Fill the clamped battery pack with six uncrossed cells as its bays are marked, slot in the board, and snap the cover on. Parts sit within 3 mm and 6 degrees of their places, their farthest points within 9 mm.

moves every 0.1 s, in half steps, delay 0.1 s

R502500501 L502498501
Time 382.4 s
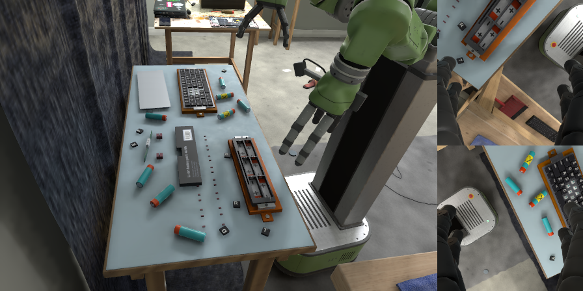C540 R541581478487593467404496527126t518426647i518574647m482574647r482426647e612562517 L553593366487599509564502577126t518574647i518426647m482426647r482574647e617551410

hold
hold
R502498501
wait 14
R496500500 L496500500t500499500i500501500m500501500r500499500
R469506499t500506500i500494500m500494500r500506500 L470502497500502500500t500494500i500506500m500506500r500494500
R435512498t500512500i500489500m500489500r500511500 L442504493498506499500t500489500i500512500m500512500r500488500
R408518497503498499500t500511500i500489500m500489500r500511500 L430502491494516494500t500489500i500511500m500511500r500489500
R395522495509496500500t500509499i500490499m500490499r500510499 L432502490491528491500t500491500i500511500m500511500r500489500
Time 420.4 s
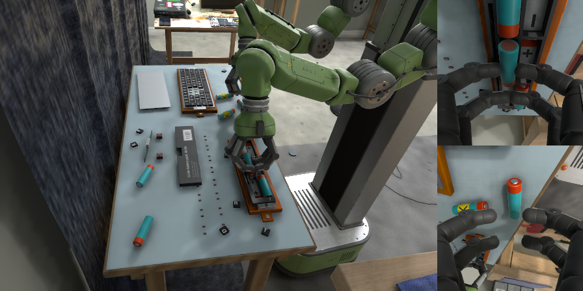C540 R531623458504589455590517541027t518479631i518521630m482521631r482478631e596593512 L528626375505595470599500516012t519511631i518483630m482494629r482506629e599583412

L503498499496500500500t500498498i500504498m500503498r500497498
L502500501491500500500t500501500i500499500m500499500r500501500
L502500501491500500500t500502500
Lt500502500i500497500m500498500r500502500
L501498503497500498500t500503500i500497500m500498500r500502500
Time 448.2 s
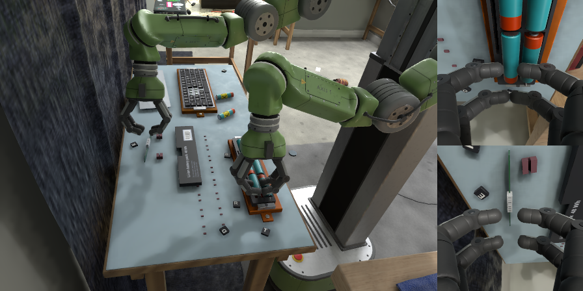C540 R461622400501593463600500502016t519484630i518516631m482517631r482483631e530561457 L531625357504595470599500513015t519515630i518484631m482492630r482508630e602584389

L501494507503500499500t499494500i500506499r500496500
L501492510512500502500t500494500
L500492512517500502500t500495500i500505500r500497500
L498492515519500503500t500496500i500505500
L498494515519500503500t500496500i500505500e496496495
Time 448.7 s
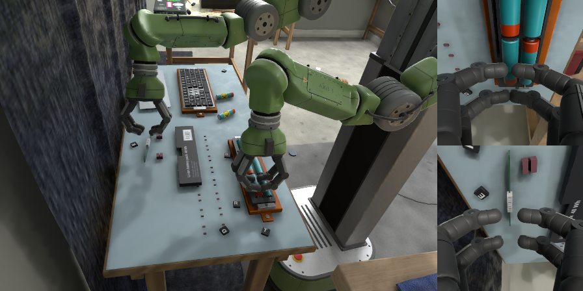C540 R461622400501593463600500502016t519484630i518516631m482517631r482483631e530561457 L530624360503597477599500513001t518508630i518490630m482493631r482506631e602583389

L501496514517500502500i500505500e496498495
L500500512517500502500t500499499i500503498m500506497r500494497
L501502507517500502500
L502504505519500503500t500498499i500503498
L501506503517500502500t500498499
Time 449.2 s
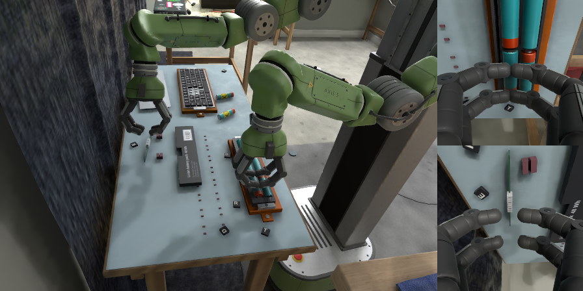C540 R461622400501593463600500502016t519484630i518516631m482517631r482483631e530561457 L530624363501600493599500513000t518506630i518493630m482494631r482506631e602581387

L502516501511500501500
L501524498m500505497r500496497
L502530496
L505540496t500496498i500507496m500509496r500491496
L506538497t500493496i500512493m500514493r500486493
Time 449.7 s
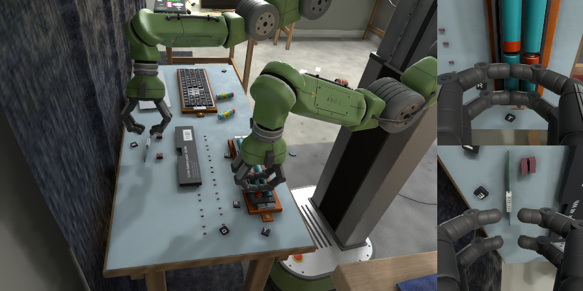C540 R461622400501593463600500502016t519484630i518516631m482517631r482483631e530561457 L529627363499600500599501513000t518505629i518493629m482494630r482506629e601582386

Lt500492496i500513493m500515492r500484493
L505536498t500493497m500515493
hold
R497502494 L505528496t500493498m500514494r500485494
R496510486 L506490485500502496500t500500501i500504498m500506498r500493498
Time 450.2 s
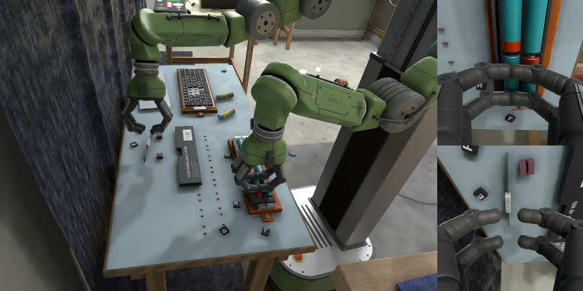C540 R462621401501593463600500502016t519484630i518516631m482517631r482483631e530561457 L529627363498600499599502513000t518505627i518494628m482495628r482506628e601583386

R495520477500502500500 L508450470497506496500t500513503i500490502m500490502r500509502
R497528476 L504436447491516500500t500520502i500480501m500481501r500520501
R500528484t500504500i500497500m500497500r500503500 L509450434482526499500t500520503i500479502m500480501r500520501
R503524495499502502500t500506500i500495500m500495500r500505500 L510468428478530499500m500485501r500515501
R504516500i500495500m500495500r500505500 L508480427477532501500
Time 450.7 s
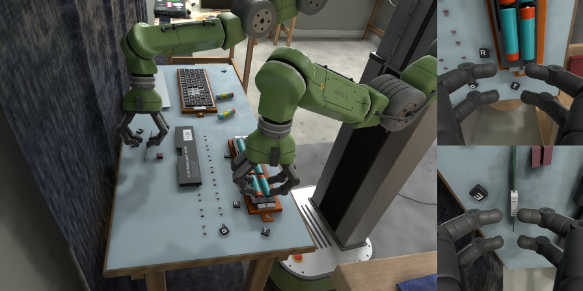C540 R460628395501593463600500501013t519486630i518515631m482515631r482485631e528558454 L530617350500600491600500499034t518526631i518475630m482477631r482523630e599579384

R505510503t500504500i500495500m500495500r500505500 L505486425478532502500i500498500
Rt500503500i500495500m500495500r500505500 L505490425477532504500r500501500
Rt500498500i500499500m500495500r500505500 L505492425477532505500t500500499
Rm500495500r500505500 L507492426478532506500
Rt500501499i500497498m500499499r500502499 L506490430480530507500
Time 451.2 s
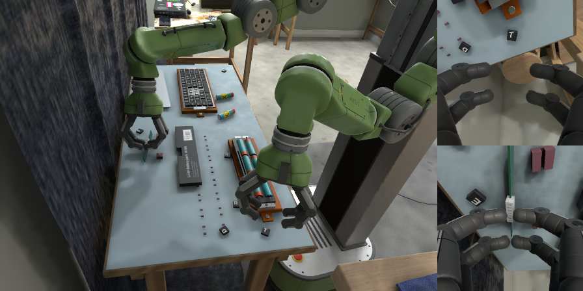C540 R460630395500593462600500501006t519489631i518510631m482508631r482492631e528558453 L531614329491596473595500470041t518528631i518472631m482472631r482528630e599585381

R503498504500500500500t500506497i500493496m500495496r500505496 L507490438483524506500
Rt500508496i500488493m500491493r500509493 L505492450488516505500
Rt500508496i500487492m500490493r500510493 L505496462
Rm500490494r500510494 L504496480
R504498502
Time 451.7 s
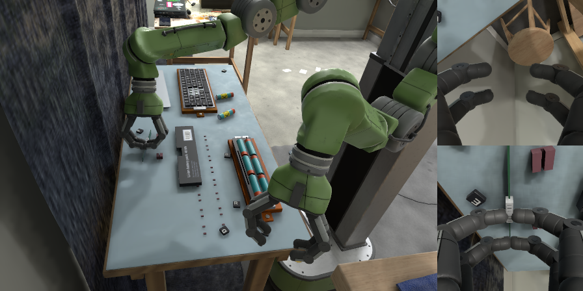C540 R460630395500593463600500501002t519491629i518509630m482506629r482494629e528558453 L532613315483592466589500455041t518528631i518472631m482472631r482528630e600589377

R504498502 L501498503
R504496502
R505484503
R509468500
R521448495
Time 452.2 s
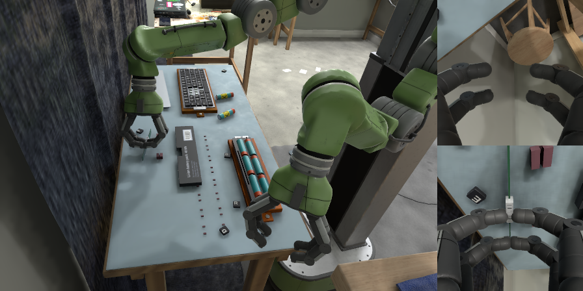C540 R460628395500593463600500501002t519491630i518509630m482506629r482494629e528558454 L532613314483592466590500455041t518528631i518472631m482472631r482528630e600588377

R537434491501498498500
R562442484503494499500
R580460476503492499500
R593480472503492499500
R597490469503494499500
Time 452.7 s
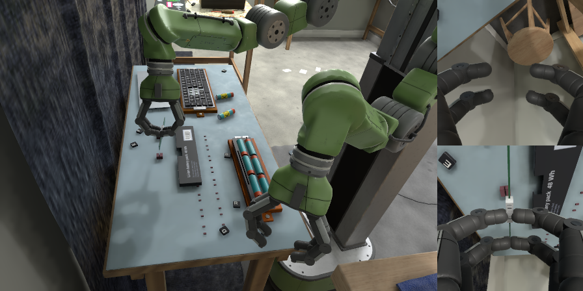C540 R474615391501593464600501504002t519491630i518509630m482506629r482494629e538565454 L532613314483592466590500456041t518528631i518472631m482472631r482528630e600588377

R597498469503494499500
R597500469503492499500
R597502469504492497500e548528492 Le498498499
R597502469502492496500
R597504469501492498500
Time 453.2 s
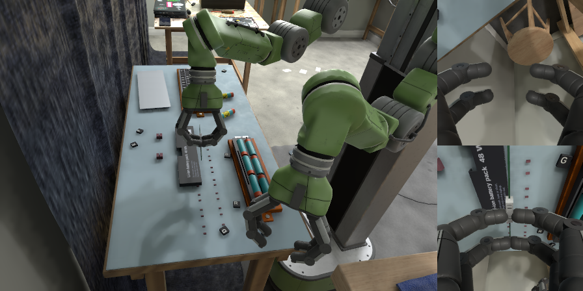C540 R500615382503594467599501510002t519491630i518509630m482506629r482494629e553574452 L532613314483592466590500456041t518528631i518472631m482472631r482528630e600588377

R594506470503494499500
R583512475503494499500
R569518479
R549522486
R529520493
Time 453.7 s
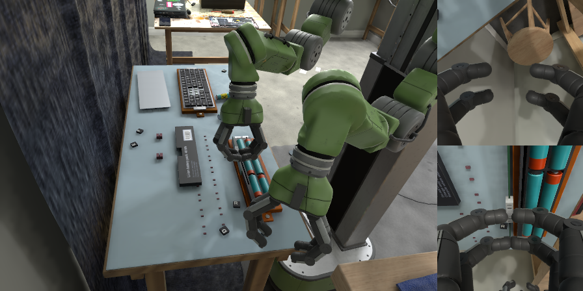C540 R520618375504595469599501515002t519491630i518509630m482506629r482494629e565579452 L532613314483592466590500456041t518528631i518472631m482472631r482528630e600588377

R513514498501498498500
hold
hold
hold
hold
R507502504
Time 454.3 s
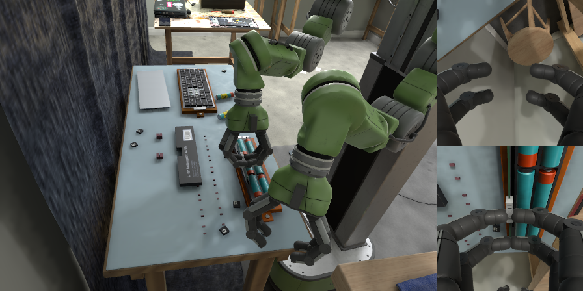C540 R523621374505595469599500516002t519491630i518509630m482506629r482494629e567580452 L532613314483592466590500456041t518528631i518472631m482472631r482528630e600588377

R512506507497498501500
R511508506
R503506504
R499504502
R499502502
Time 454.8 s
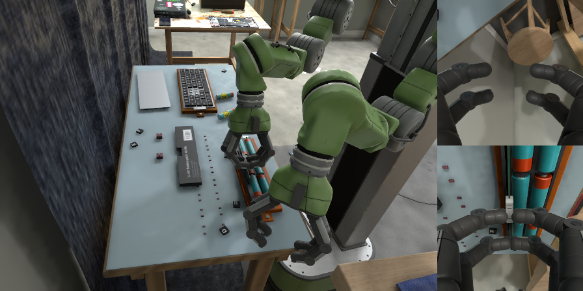C540 R525623374505595468599500516002t519491630i518509630m482506629r482494629e568582453 L532613315483592465590500456041t518528631i518472631m482472631r482528630e600588377

R499502502
R499502502
R501502503
R504504502498500499500
R502504501496500500500
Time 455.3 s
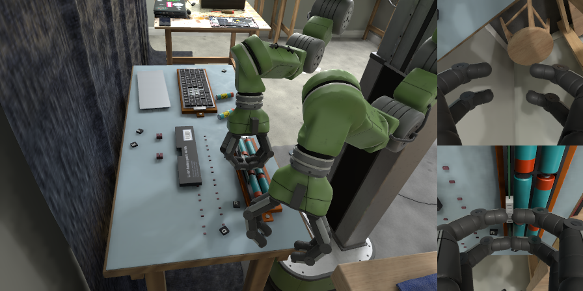C540 R525624374505595468599500516002t519491630i518509630m482506629r482494629e568582453 L532613314483592465590500456041t518528631i518472631m482472631r482528630e600588377

R500504500494500499500
R502504501492500498500
R501502503489500499500
hold
hold
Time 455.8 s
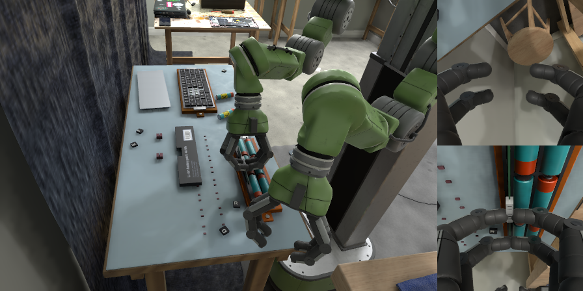C540 R525624374506593463599500516002t519491630i518509630m482506629r482494629e568583456 L532613314483592466590500456041t518528631i518472631m482472631r482528630e600588377

hold
R502498505t500503498i500493496m500495497r500505497
R500498509t500500501i500499500m500499500r500501500
R500496509t500499500i500501500m500501500r500499500
R501494507t500499500i500502500m500502500r500498500
R501486503t500498499i500502499m500502499r500498499
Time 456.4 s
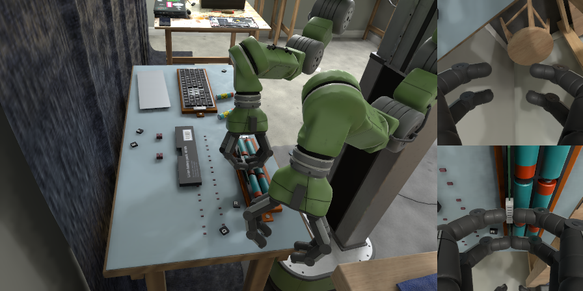C540 R524624375506592462599500516005t519489631i518510631m482507629r482493630e569584457 L532613314483592466590500456041t518528631i518472631m482472631r482528630e600588377

R502480501t500501500i500499500m500498501r500502501
R502482501t500501500i500499500r500503501
Rt500500501i500500501m500497501
Rt500502500i500497499m500498499r500502499
R501502503t500506498i500492496m500493496r500507496
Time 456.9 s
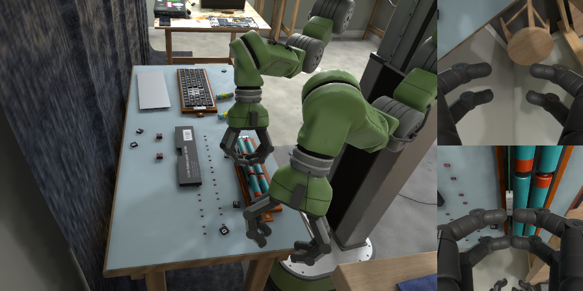C540 R524621375506592462599500516005t519489630i518511631m482507631r482493631e568583456 L532613314483592466590500456041t518528631i518472631m482472631r482528630e600588377

R501510503t500505500i500495500m500497500r500503500
R501518503t500504501i500496501r500502500
R501522503t499500500i500498499m500496498r500504498
R503528504t500502499i500496498m500493496r500507496
Rt500504498i500492496m500489493r500511493
